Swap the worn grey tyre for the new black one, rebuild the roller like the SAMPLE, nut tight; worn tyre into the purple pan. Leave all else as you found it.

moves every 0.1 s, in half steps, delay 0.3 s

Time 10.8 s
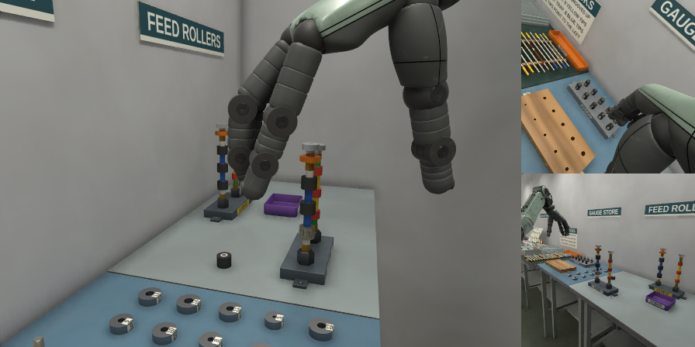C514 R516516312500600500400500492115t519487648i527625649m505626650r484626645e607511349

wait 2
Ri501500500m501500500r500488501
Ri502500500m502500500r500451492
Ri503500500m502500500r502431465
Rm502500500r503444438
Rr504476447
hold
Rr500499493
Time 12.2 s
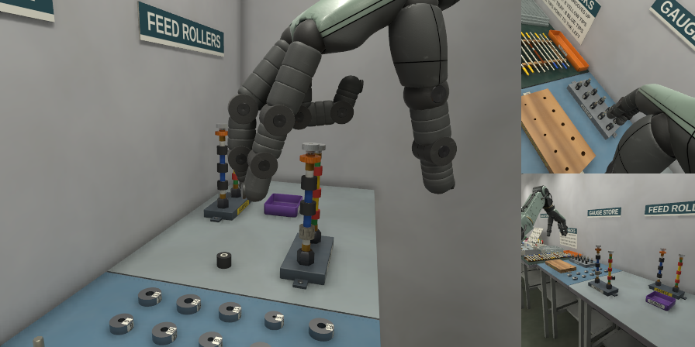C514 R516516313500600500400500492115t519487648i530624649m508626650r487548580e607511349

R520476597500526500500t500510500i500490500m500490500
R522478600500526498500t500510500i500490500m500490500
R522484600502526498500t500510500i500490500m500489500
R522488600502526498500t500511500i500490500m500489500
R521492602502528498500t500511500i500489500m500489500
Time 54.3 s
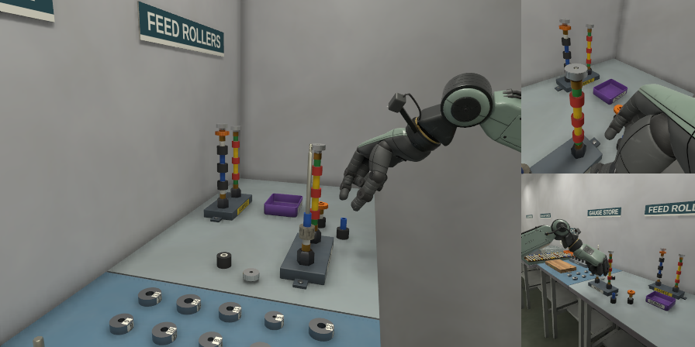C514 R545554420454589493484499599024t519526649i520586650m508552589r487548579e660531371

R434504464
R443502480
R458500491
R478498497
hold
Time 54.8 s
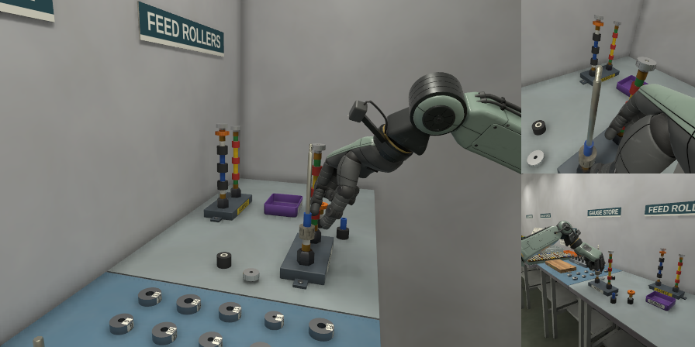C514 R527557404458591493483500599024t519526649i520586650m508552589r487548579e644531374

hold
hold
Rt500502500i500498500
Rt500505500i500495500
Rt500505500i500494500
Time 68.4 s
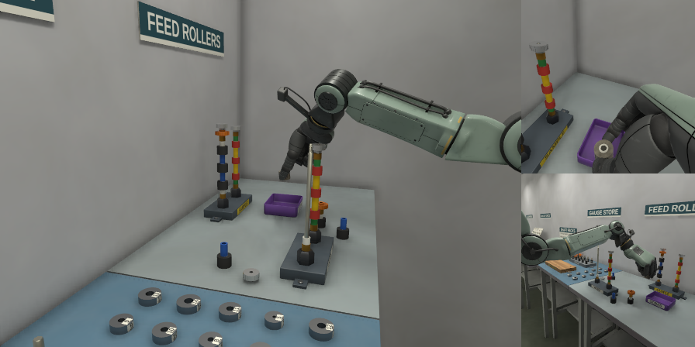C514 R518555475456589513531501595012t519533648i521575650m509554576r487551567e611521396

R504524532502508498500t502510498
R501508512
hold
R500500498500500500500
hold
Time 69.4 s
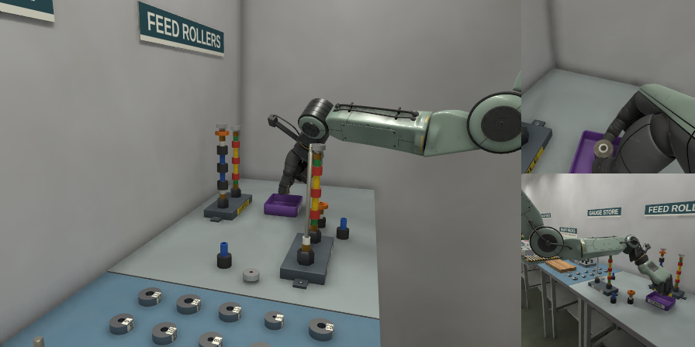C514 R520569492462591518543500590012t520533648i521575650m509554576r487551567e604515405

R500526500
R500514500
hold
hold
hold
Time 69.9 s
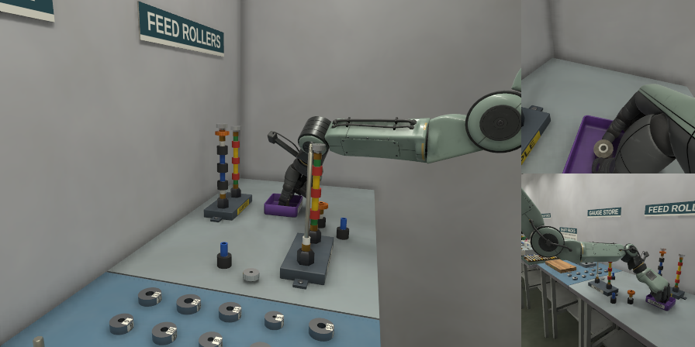C514 R520579491462591518543500590012t520533648i521575650m509554576r487551567e603514405

R500500500t501505499i501495499
Rt499500500i500499500
Rt500499500i500501500
hold
Rt500499500i500501500
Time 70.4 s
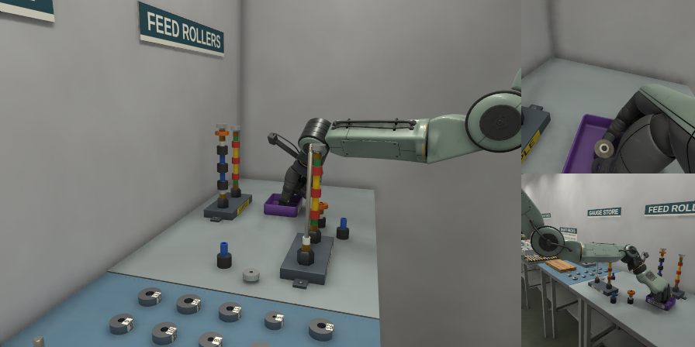C514 R520579491462591518543500590013t520533648i521576650m509554576r487551567e603514405

R500494500i500501500
R502474498t500495500i499505500m500500501r500500501
R504452496t500492500i499509500m500501504r500498506
R499440490t500490500i499512500m500498509r500497508
R489436481m499498509r500498508
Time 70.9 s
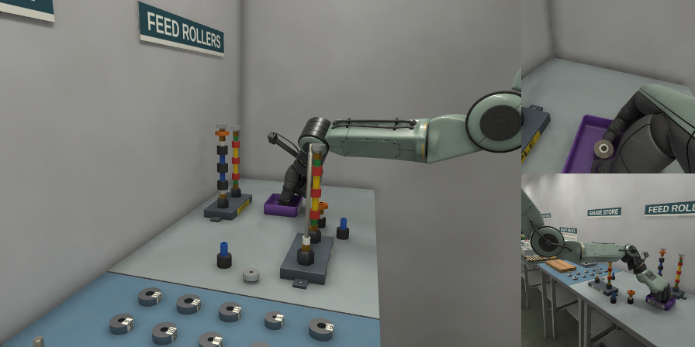C514 R520578491462591518543500590016t520531649i521578650m509554576r487551567e603515405

R472434466t500497500i500505500m499499508r500499506
R455432453500498500500r500500504
R447432446
R447432444m500500501r500500501
R449430447500498500500m500500501r500500501
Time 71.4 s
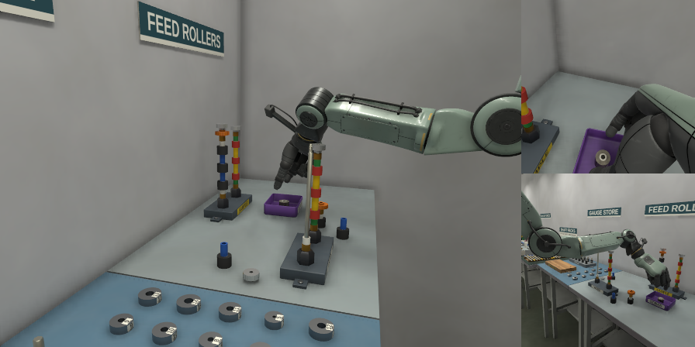C514 R517561485461590518543500590032t519521649i520591650m508552588r487548578e604516402

R449430449
R449430449498498498500
R449432447
R447432444500498500500
R447432444
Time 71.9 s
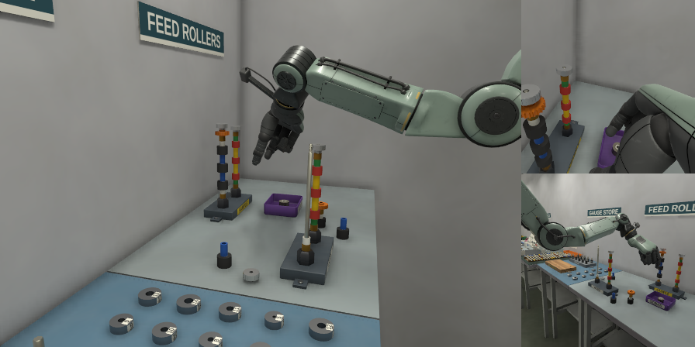C514 R501539469462591518541500591033t519521649i520592650m508552589r487548580e592510398

R450436443500498500500
R452446439498496500500
R462474433
R476506430500498500500
R492542431500498500500
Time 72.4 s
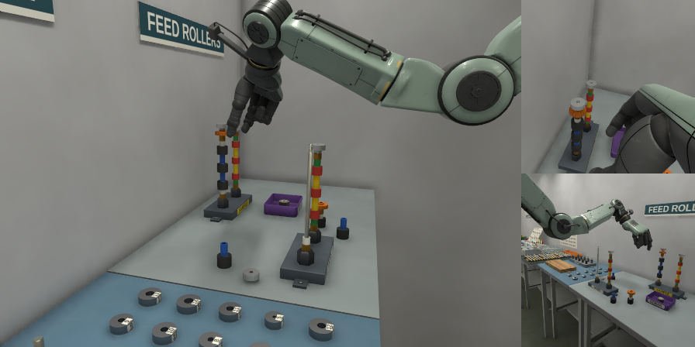C514 R489523454461591517540500592033t519521649i520592650m508552589r487548580e582502394

R506568434
R514580439500498500500
R514582443
R514582445500498502500
R516582445
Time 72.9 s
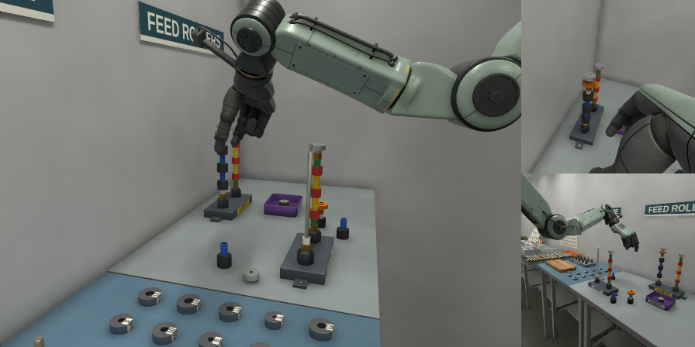C514 R486532435461591516538500592033t519521649i520592650m508552589r487548580e581503385

R516584443498496500500
R516582443
R516582443500498500500
R514580445
R513568453
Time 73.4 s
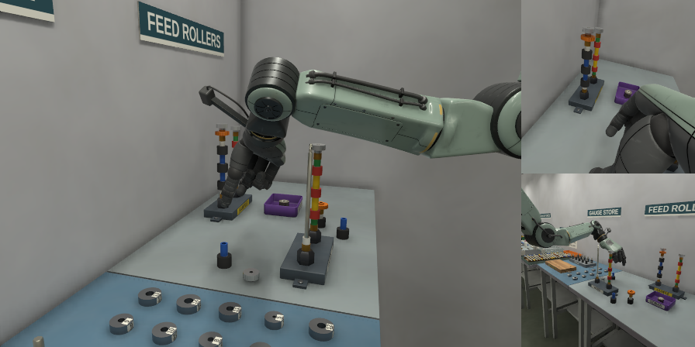C514 R490555419460591515536500593033t519521649i520592650m508552589r487548580e590512377

R510552463498498500500
R505528480
hold
R500500500
hold
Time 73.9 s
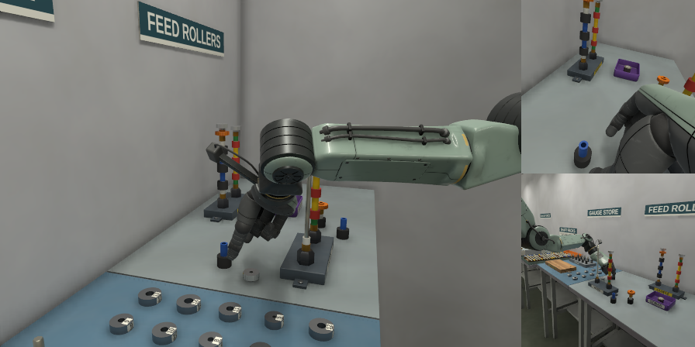C514 R493573407460591515535500594033t519521649i520592650m508552589r487548580e595515372

R498502500t500502500i500497500
R484512505t500505500i500494500
R471524512t500505500
R465528514t500504500i500494500
R467526514t500504500i500494500
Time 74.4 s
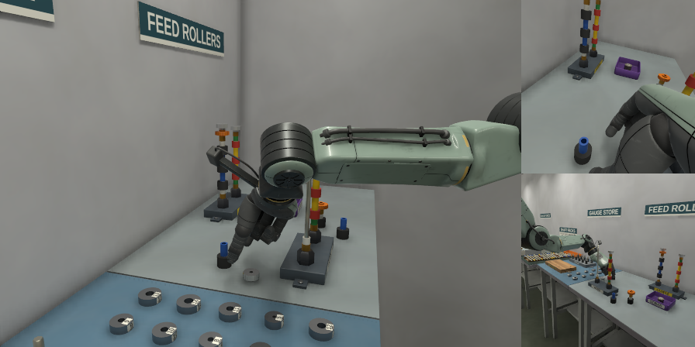C514 R493574407460591514535500594031t519522649i520590650m508552589r487548580e595515372

R481514509t500504500i500493500
R496502502t500504500i501493500
Rt500504500i501493500
Rt500504500i501493500
Rt500505500i501493500
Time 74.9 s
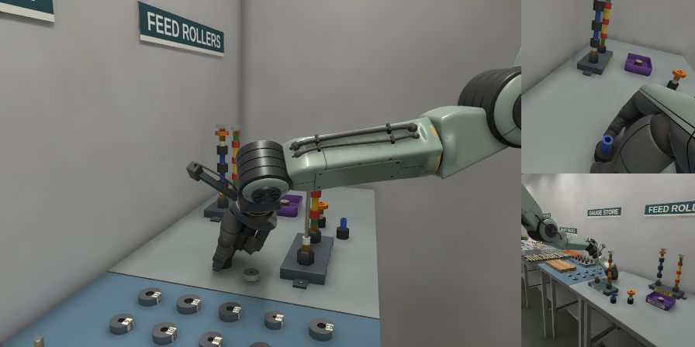C514 R486580410461591514535500594019t520528649i520580651m508552589r487548580e584507373

Rt500502499i500497499
Rt500506499i500494498m500500498r500500498
Rt500510498i501491497m500500496r500500496
R500496500t501511498i502490497
R500480500t501512497i502488496m500500496r500500496
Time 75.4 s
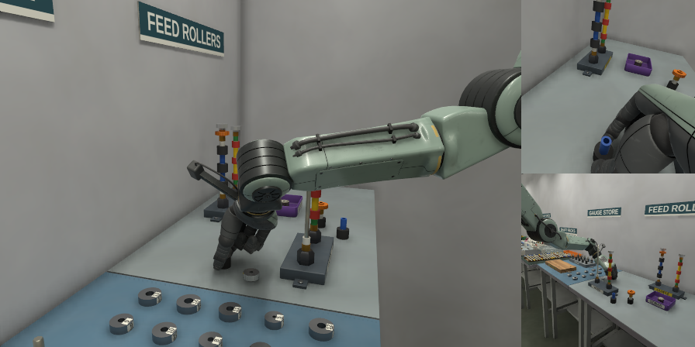C514 R486580409460591514535500594014t520531649i521574651m508553589r487548580e584507373

R500458500502498500500i502488497m500500496r500500497
R506440500500494500500i501489497m500500496r500500497
R510430499500490500500m500500496r500501497
R512422499500488500500
R512414499500484500500m500500497r500501497
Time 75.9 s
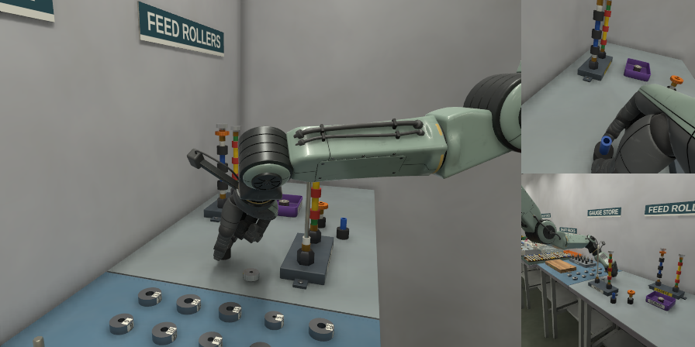C514 R486574409460591514534500594012t520532649i521574650m508553583r487548574e586509373

R514408499500482500500m500500497r500501497
R518404499500482500500
R520398497500480500500m500501497r500501498
R530400496502480500500
R544406495500478500500
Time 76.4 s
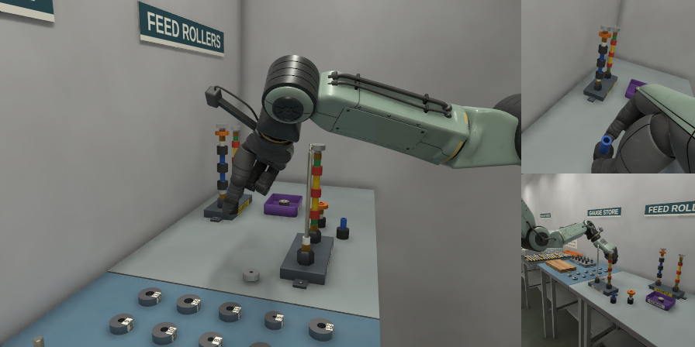C514 R490550409458591508520500598012t520532649i521574650m508553578r487550569e595515373

R561418492500478498500
R573428491500480500500
R583442487500480500500
R587452486500480498500
R575464487500484498500
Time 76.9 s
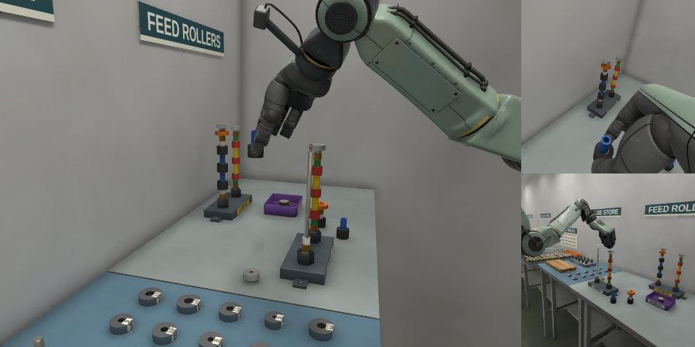C514 R502524407458591500500500600013t520532649i521574650m508554575r487551567e602519375

R559478492500488498500
R536502494500492498500
R516518497500496500500
hold
R500504500
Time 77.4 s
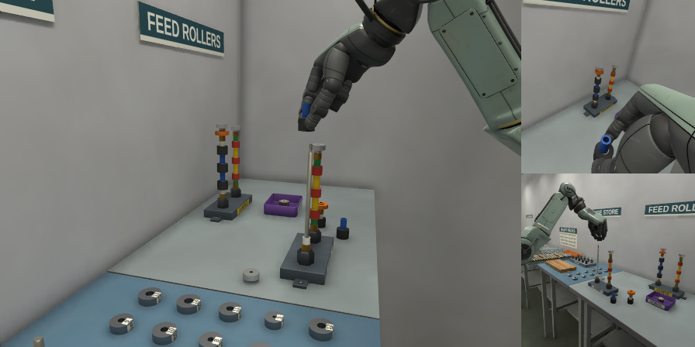C514 R522514404458591494484500599013t520532649i521574650m508554575r487551567e614525375

hold
hold
R500508502
R502516504
R502520502
R500520500
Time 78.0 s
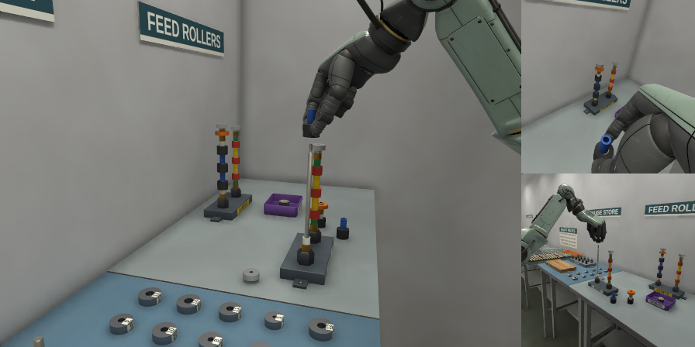C514 R523517403458591493483500599013t520532649i521574650m508554575r487551567e618526375

R500520500
R500516500
R500514500
R500512500
R500508500
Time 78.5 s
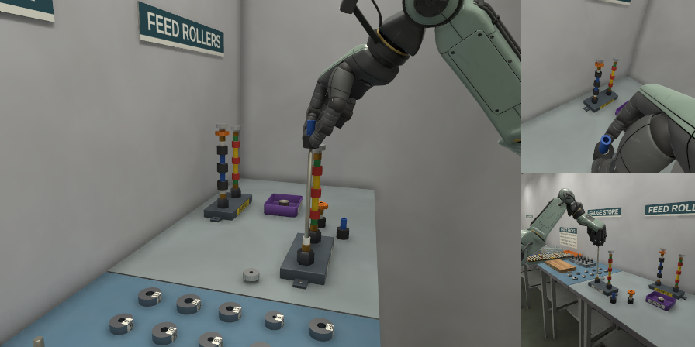C514 R523522404458591493483500599013t520532649i521574650m508554575r487551567e622527375

hold
hold
hold
hold
R502502500
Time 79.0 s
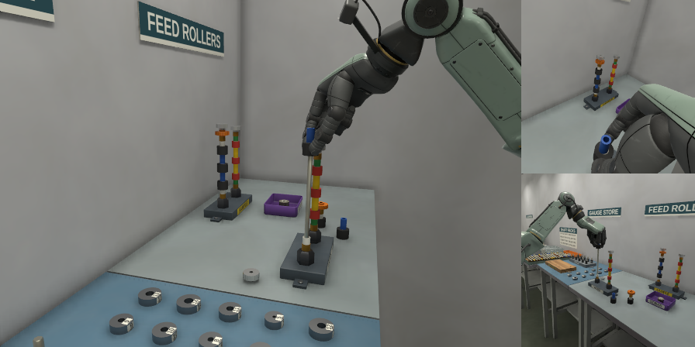C514 R523524404458591493483500599013t520532649i521574650m508554575r487551567e624528375

R502506500
R500510500
R498510500
R498512500
R500528500t500511498r500501500
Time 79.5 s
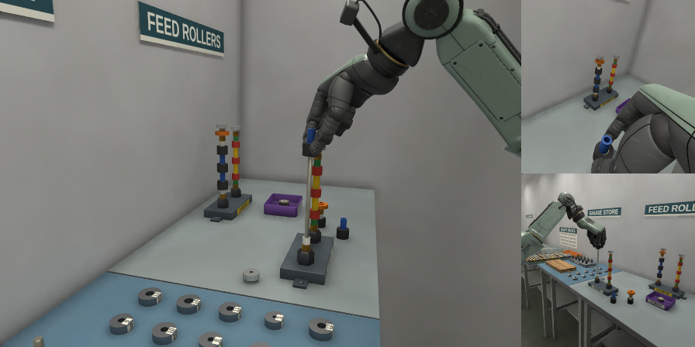C514 R523525404458591493483500599013t520532649i521574650m508554575r487551567e624528375

R502548500
R500566500
R500576500
R500582500
R502582500
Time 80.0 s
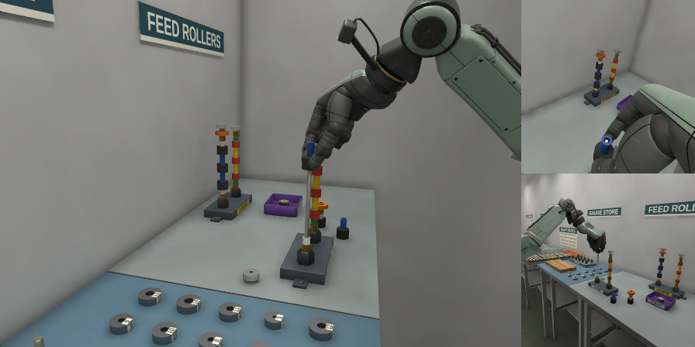C514 R523532404458591493483500599013t520532649i521574650m508554575r486552567e628529375

R502580500
R500572500
R500552500
R500530500
R502514500
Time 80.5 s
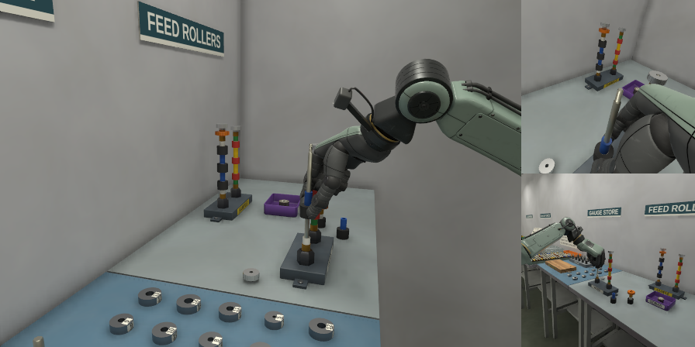C514 R523554404458591493483500599013t519532649i521574650m508554575r486552567e638531374

hold
hold
R500502500
Rt500509498i502491498
R500500500t500503499i501497499
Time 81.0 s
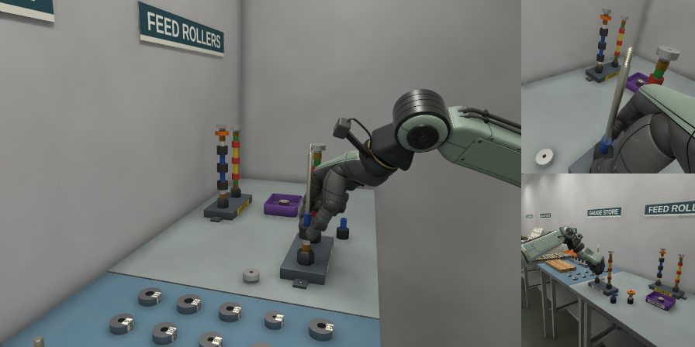C514 R523562404458590493483499599013t520532649i521573650m508554575r486552567e640531374

Rt500499500i500501500
hold
Rt500499500i499501500
Rt500499500
Rt500497500i499503500
R500498500t500494500i499508500m500498503r500499503
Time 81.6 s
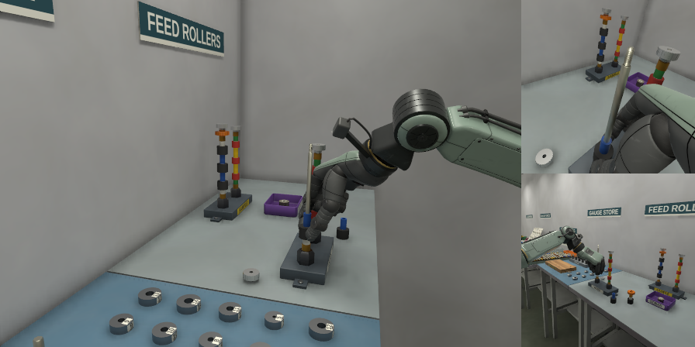C514 R523562404458591493483500599015t520531649i521575651m508554575r486552567e640531374

R504498500t500492500i499511499m500499505r500499506
R524498504t500491500i499511499m500499509r500499506
R546496507i500509500m500500508r500499506
R550482509t500497500i500505500m500500507r500499505
R544464509t500501500m500500505r500498505
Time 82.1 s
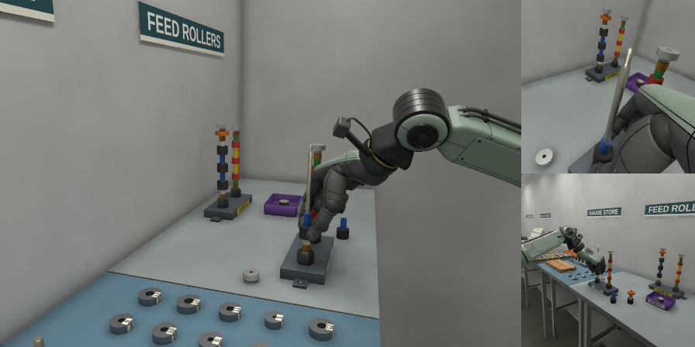C514 R524562404458591493483500599024t520525649i520583650m508552578r487551571e641531374

R531438510498500502500
R523414510498500504500
R521404509500500504500
R521402509500500504500
R521400511500500504500
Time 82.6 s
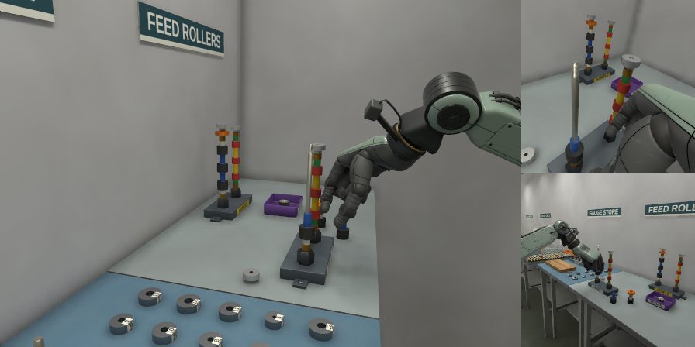C514 R535554406457590493483500599033t520520649i520592650m508552589r487548579e650531374

R521406515500500504500
R525432524500500504500
R526464532500500504500
R529512544500500504500
R529552552500500506500
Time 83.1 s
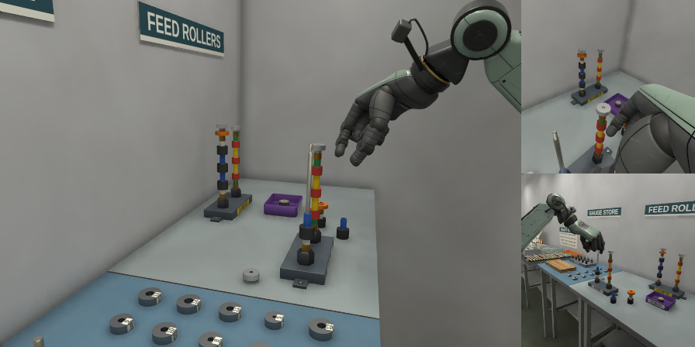C514 R541527410453588492483500599033t520520649i520592650m508552589r487548579e644531375

R527576554500500506500
R525584552500500504500
R523588552500502504500
R523590552500502506500
R523590550
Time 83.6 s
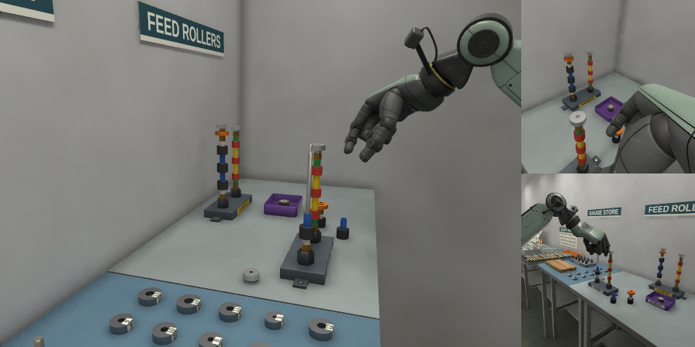C514 R548532422449586491483500598033t520520649i520592650m508552589r487548579e655531372

R525588550502500504500
R525590552502502506500
R523588552500502504500
R519574543500502504500
R516558533
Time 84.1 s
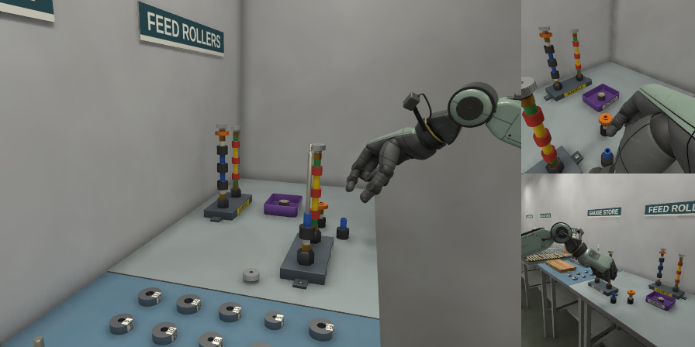C514 R554556436446584490482500598033t520520649i520592650m508552589r487548579e663530365

R509534519
R504510506
hold
hold
R490508499t500503500i500498500
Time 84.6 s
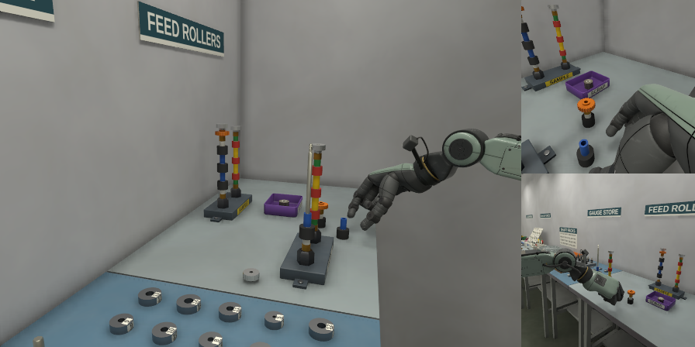C514 R559574446443582490483500599033t520520649i520592650m508552589r487548579e662530363

R480516497t500506500i500495500
R470522496
R466522496t500505500i500495500
R472520496t500505500i500495500
R480516497i500495500
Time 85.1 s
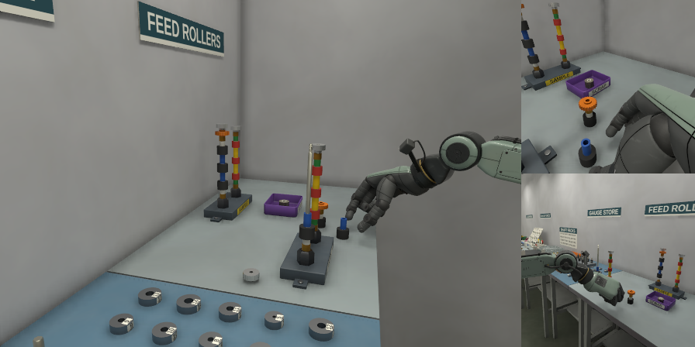C514 R556576446444582490484500599027t520524649i520589650m508552589r487548579e660530365

R490508497t499505500i500495500
Rt499505500i500495500
Rt500505500i501495500
Rt500505500i500495500
Rt500505500i500495500
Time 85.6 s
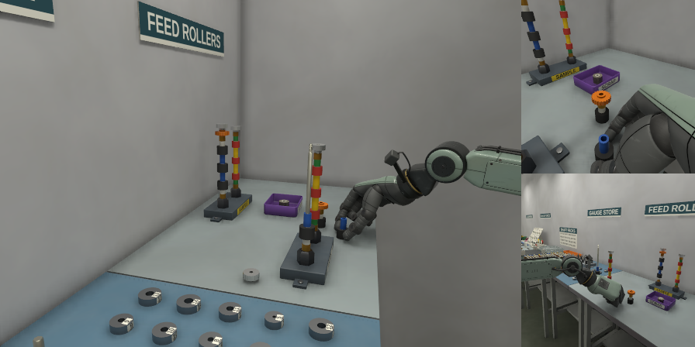C514 R550580445444582491484500599018t520530649i520582650m508552589r487548579e658531367

Rt500503499i500497499
Rt501507498i501493498m500500497r500501497
Rt501510497i501490497m500500496r500500496
R500496500
R500480500t501511497i502489497m500500496r500500497
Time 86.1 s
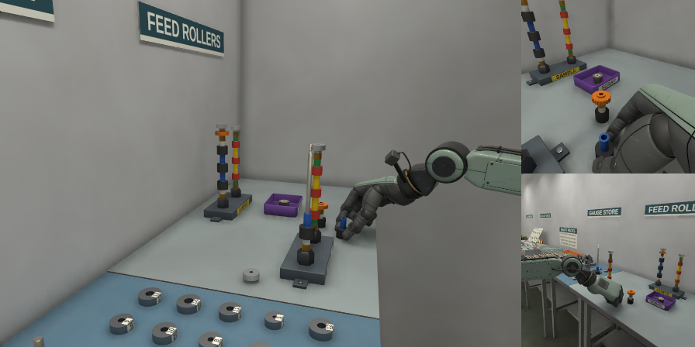C514 R550580445444582491484500599011t519535649i520578651m508552589r487548579e658531367

R498462496m500500496r500500497
R495442480m500500496r500500497
R494428462m500500496r500501497
R493420449m500500496r500501497
R492418443
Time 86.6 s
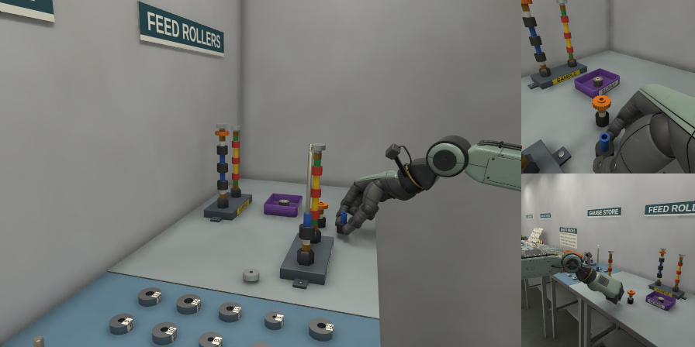C514 R550574444444582491484500599010t519536649i521577650m508552582r487549573e660531367

R490418443m500501497r500501497
R488420443
R488418443
R488418443m500501499r500502499
R484420445
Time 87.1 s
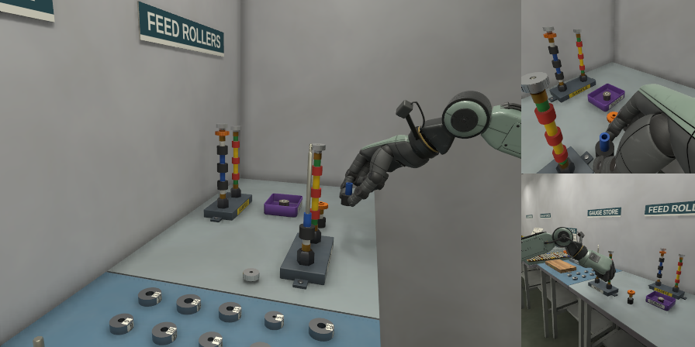C514 R549554431444582491484500599010t519536649i521577650m508553577r487550569e663530367

R473422446
R457424449
R445430454
R432438462
R428444467
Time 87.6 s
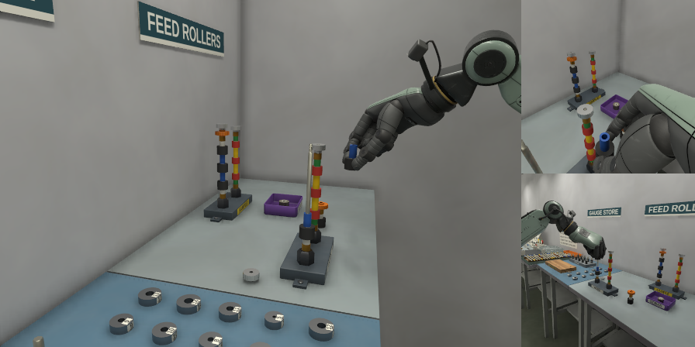C514 R544530414443582491484499599011t519536649i521577650m508554576r487552567e653531373

R436458474
R451474481
R471496490
R486514495
R496514498
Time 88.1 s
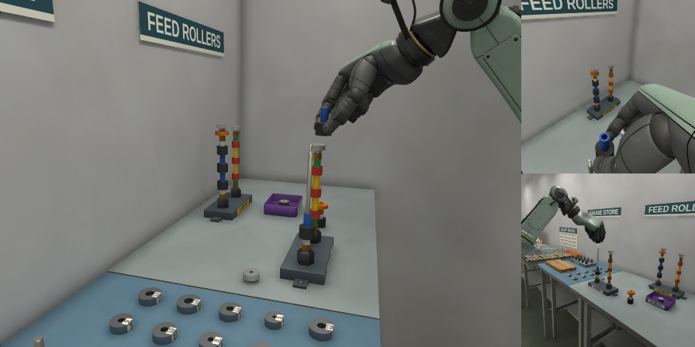C514 R528516405444582491484500599011t519536649i521577650m508554576r487552567e632530375

hold
Rt502510497
hold
hold
R502508498
